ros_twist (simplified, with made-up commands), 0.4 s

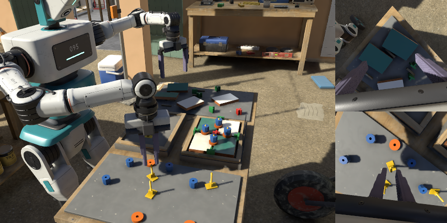R 577 -203 82, 0 0 -100, 83 56 0, 24. L 376 411 126, 0 0 -100, 50 87 0, 128. Camera 969 -827 659, -40 78 -48, 90 44 -4

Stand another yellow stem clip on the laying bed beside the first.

right_twist: {linear: {x: 0.001, y: 0.000, z: -0.072}, angular: {x: 0.00, y: 0.00, z: 0.00}}
right_gripper: {position: 0.024}
left_twist: {linear: {x: 0.000, y: 0.000, z: 0.000}, angular: {x: 0.00, y: 0.00, z: 0.00}}
left_gripper: {position: 0.128}
